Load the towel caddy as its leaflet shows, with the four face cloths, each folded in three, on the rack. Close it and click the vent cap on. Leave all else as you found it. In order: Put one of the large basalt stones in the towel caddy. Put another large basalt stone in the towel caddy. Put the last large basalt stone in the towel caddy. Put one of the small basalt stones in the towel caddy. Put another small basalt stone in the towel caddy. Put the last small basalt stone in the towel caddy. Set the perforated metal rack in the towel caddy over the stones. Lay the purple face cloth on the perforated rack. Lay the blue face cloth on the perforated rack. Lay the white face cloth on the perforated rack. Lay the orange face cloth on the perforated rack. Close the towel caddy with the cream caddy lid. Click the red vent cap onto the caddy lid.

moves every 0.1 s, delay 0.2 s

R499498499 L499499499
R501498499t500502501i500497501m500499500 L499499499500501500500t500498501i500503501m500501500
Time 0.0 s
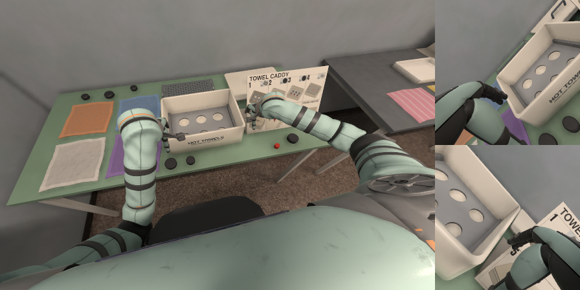C559 R538636371500600500478500598081t513490603i518589604m503590605e602587302 L456610329500600500522500402081t513510603i518411604m503411605e444618257

R505499498t500509503i500494502m500497501 L498500499500503500500t500491503i500506502m500503501e489500501
R510500498t500502501i500498501m500497500 L497503499500506500500t500498501i500502501m500503500e477500500
R516500498t500506501i500495501m500496500 L495506499500510500500t500494501i500505501m500504500e466499499
R522500498t500516502i500488502m500493500 L493508499500513500500t500484502i500512502m500507500e457497499
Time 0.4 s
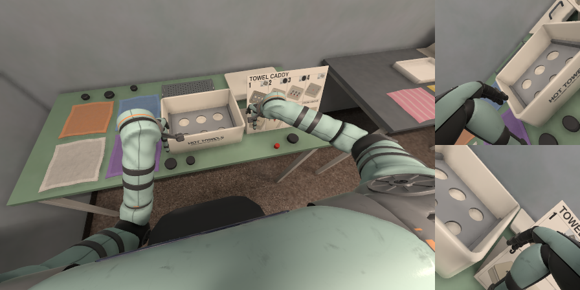C559 R541637371500600500478500598079t513495605i518585606m503587606e603586301 L456611329500600500517500402079t513505605i518415606m503413606e439618257

R526501497t500501501i500501500m500500499 L493510499500515499500t500499501i500499500m500500499e456496497
R528501497t500508501i500499500m500498500 L493511499500516499500t500492501i500501500m500502500
R528501497t500491498i500509498m500502500 L493511500500516499500t500509498i500491498m500498500
R528501497t500499500i500504499m500498500 L493510500500516499500i500494498
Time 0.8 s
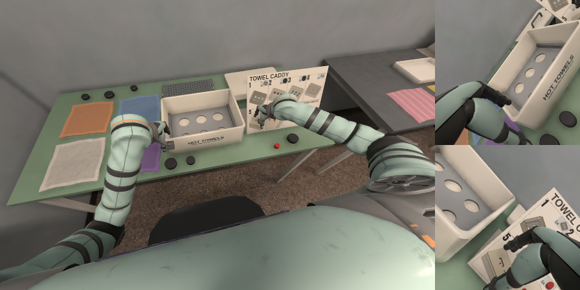C559 R552638371500600500478500598068t512501606i518579607m503584605e610582296 L453616329500600500495500400068t513499606i518421607m503416605e422616255

R528502498t500492498i500507498m500501500 L492511500501517500500
R528502498 L492511500501517500500t500504499
R528501497i500503499 L492511500500516500500
R528501497 L493511500500516499500
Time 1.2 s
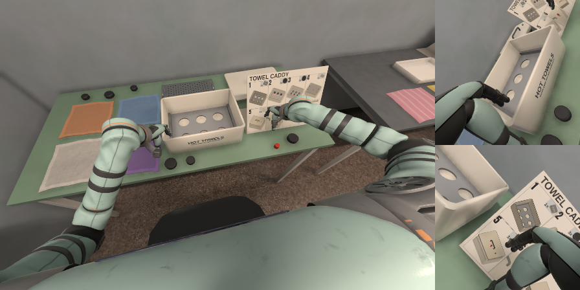C559 R565639370500600500478500597074t512496605i518582606m503584605e616577292 L450621330500600500470500405075t513505605i518419607m503415605e411614252

R528502497 L493512500500516499500
R528503498 L493514500500516500500
R528504498 L493516500500516500500
R527507499 L494519500500516500500
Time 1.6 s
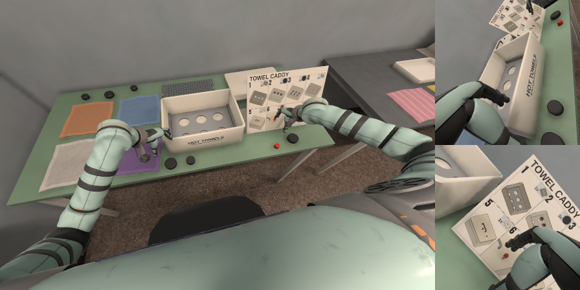C559 R578641369500600500478500598076t512494604i518581607m503585605e621572288 L447627330500600500447500415076t513506605i518419607m503415605e405611250

R526510499 L494522501500516500500
R524512499 L495525501500516500500
R523514499 L495528501500517500500e503501502
R522516500 L495529501500517500500
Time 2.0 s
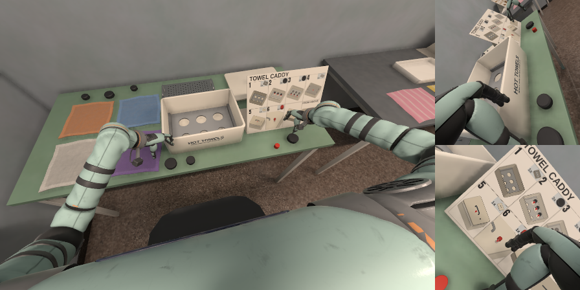C559 R590646369500600500478500597076t512494604i518581607m503585605e622570286 L445638331500600500428500431076t513506605i518419607m503415605e403610250

R521517500 L495529502501516500500
R519515500 L495527502501515500500
R517513500 L496524501500514500500
R513509500 L497518500500510500500
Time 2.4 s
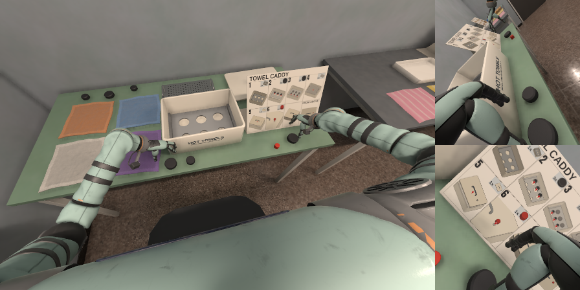C559 R599654370500600500478500597076t512494604i518581607m503585605e621572286 L443651332500600500413500451076t513506605i518419607m503415605e405610252

R509506499 L498511499500506500500
R504502499 L499504499
L499500499501501500500
R500498499
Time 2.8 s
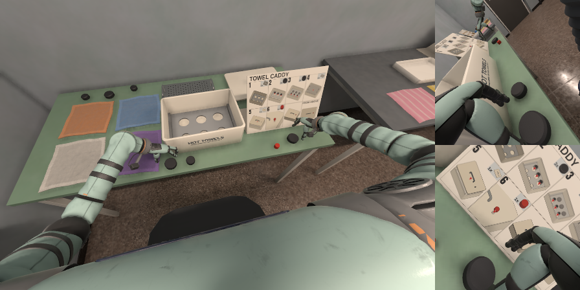C559 R604657370500600500478500598076t512494604i518581607m503585605e620574287 L443657332501600500408500461076t513506605i518419607m503415605e406610255

hold
hold
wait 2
R498497498 L499497499
L499497498
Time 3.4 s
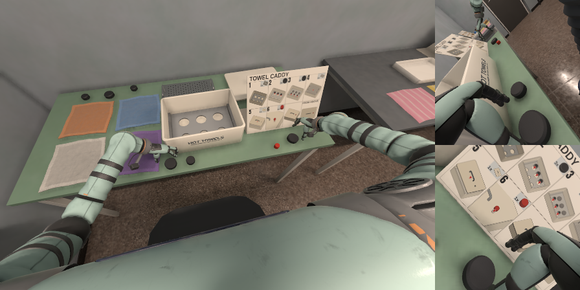C559 R604657370500600500478500598076t512494604i518581607m503585605e620574287 L442657332500600500408501461076t513506605i518419607m503415605e406610255

R499497498
L499499499
hold
hold
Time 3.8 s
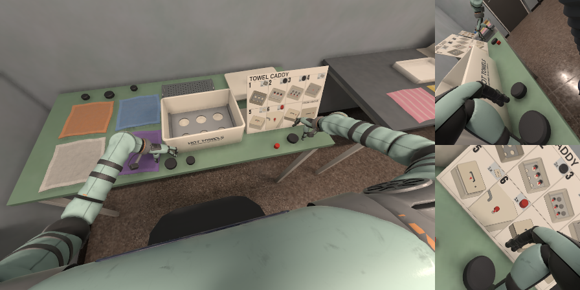C559 R604657370500600500478500598076t512494604i518581607m503585605e621573287 L442657332501600500408501461076t513506605i518419607m503415605e406610255

R499500499 L500501499
R499503499 L500504499
R499508499 L500508498
R499513499 L500513498500500501500
R498516499501500500500 L500517499
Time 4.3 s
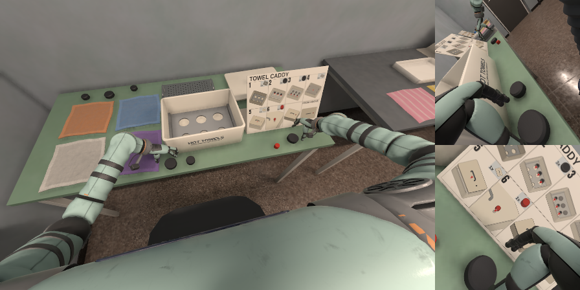C559 R604659370500600500478500598076t512494604i518581607m503585605e620575287 L443659332501600500408501461076t513506605i518419607m503415605e407611255

R499518499 L499519499
R499517499 L500517498
R498514499 L500514498500500500500
R499509499 L499510498
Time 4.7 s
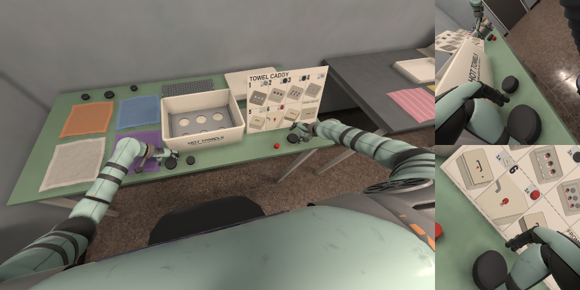C559 R603668370500600500478500598076t512494604i518581607m503585605e616581288 L443668332500600500408500461076t513506605i518419607m503415605e409612255

R500505499 L500505499
L500502499
hold
hold
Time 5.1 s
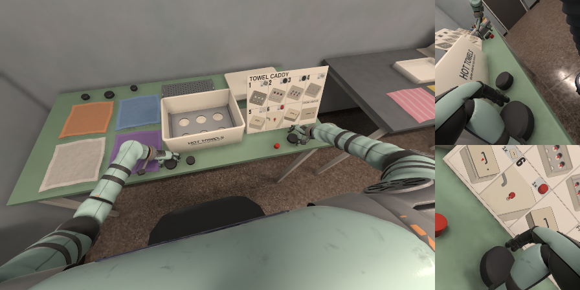C559 R603671370500600500478500598076t512494604i518581607m503585605e614584288 L443671332500600500408500461076t513506605i518419607m503415605e411612255

R499498499t500503500m500497500 Lt500497500m500502500
Rt500506500i500501499m500495500 Lt500495500i500499499m500505500
Ri500501499 Li500499499
Rt500505500i500502499m500495500 Lt500496500i500498499m500505500
Rt500505500m500495500 Lt500496500m500505500
Rt500505500i500503498m500495500 Lt500496500m500505500
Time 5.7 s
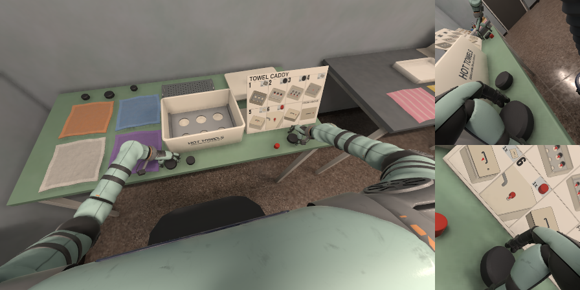C559 R603671370500600500478500598068t513500604i517579607m503580605e614584289 L443671332500600500408500461068t513501605i517421607m504420605e411612255

Rt500505500i500508498m500495500 Lt500496500i500492498m500505500
Rt500505500m500495500 Lt500496500m500505500
Rt500505500m500495500 Lt500496500m500505500
Rt500499500m500495500 Lt500496500m500500499
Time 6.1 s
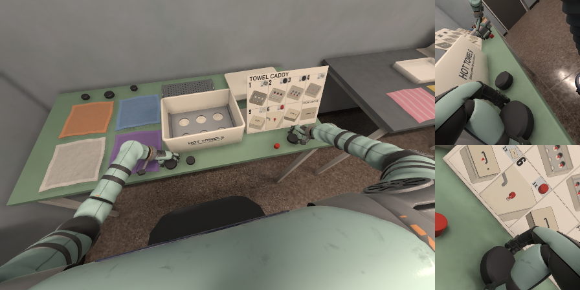C559 R603671370500600500478500598061t513505604i517582606m504574605e614584289 L443671332500600500408500461063t513497605i517418606m504426605e411612255

Rt500502500i500499500m500499500 Lt500496500m500499500
Rt500508500i500495502m500498500 Lt500497500i500502501m500501500
Rt501515499i500492502m500497499 Lt500492500i500506502m500504500
Rt501515499i500493502m500496499 Lt500488499i500509502m500507499
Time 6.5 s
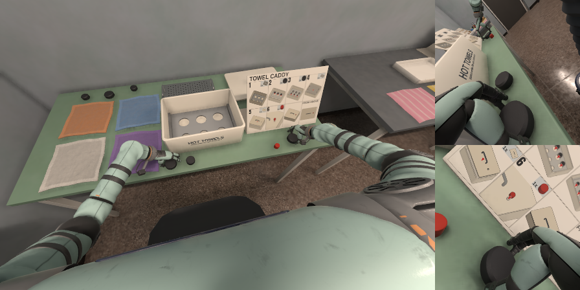C559 R603671370500600500478500598060t513506604i517585606m503572605e614584289 L443671332500600500408500461061t513494605i517413605m504426605e411612255

Rt500513499i500494501m500493499 Lt500488499
Ri500495501m500490499 Lt500488499i500506501m500508499
Rm501488499 Li500504500m500510499
Lt500489499
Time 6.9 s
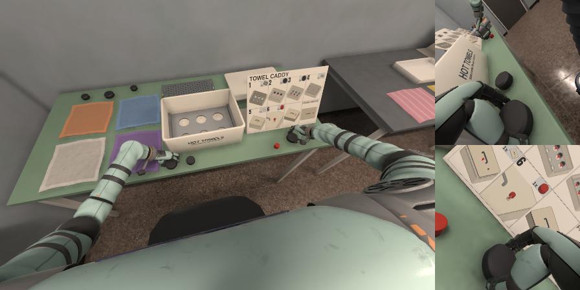C559 R603671370500600500478500598053t514511605i517577607m503574605e614584288 L443671332500600500408500461053t513490605i517423607m503426605e411612255

Rt499511499i500498500 Lt500488499
R499497499
R499494499 L499496499
R499488498 L499493499
R499479498 L500488498
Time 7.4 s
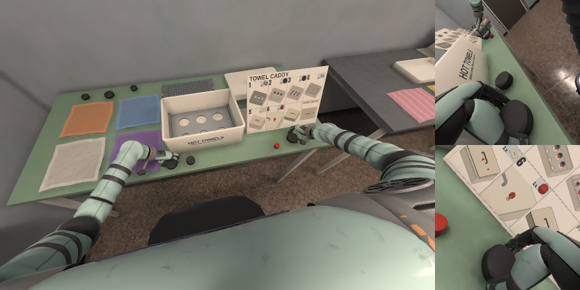C559 R603671370500600500478500598052t513510605i518576607m504574606e614584288 L443671332500600500408500461052t514490605i517424607m503426605e411612255

R497470497 L500484497e498500498
R493465495 L499480497
R487463494500499500500 L499477497t498488499m501511499
R479466493500498500500 L499477498499499500500
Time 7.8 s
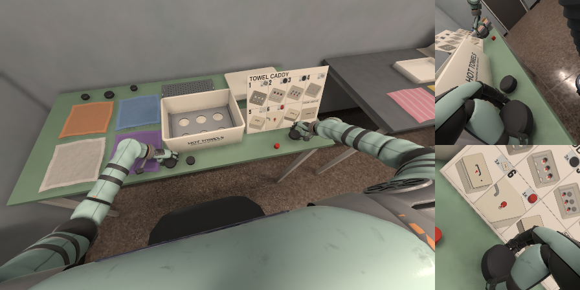C559 R602660369500600500478500598052t513510605i518576607m504574606e620575286 L443665331500600500408500461052t514490605i517424607m503426605e409612254

R472471491499498500500 L500477499499498500500
R469473491499497500500 L500477499500497500500
R469474491500497500500 L501477498500496499500
R468475491500497501500 L501478498500495499500
